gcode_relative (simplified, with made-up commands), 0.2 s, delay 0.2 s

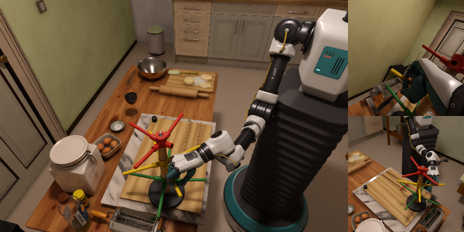R 676 -254 1011, 58 -15 -80, 66 -48 57, 0, tips 18 36 106, 19 56 108, 7 45 64, -10 43 57, -21 42 52. Base. Camera 973 15 1712, -56 -47 -69, -62 78 -3

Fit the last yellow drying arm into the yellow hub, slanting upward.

G91 G1 X-2.6 Y-1.9 Z-1.9 A4.5 B7.5 C1.9 S0.0
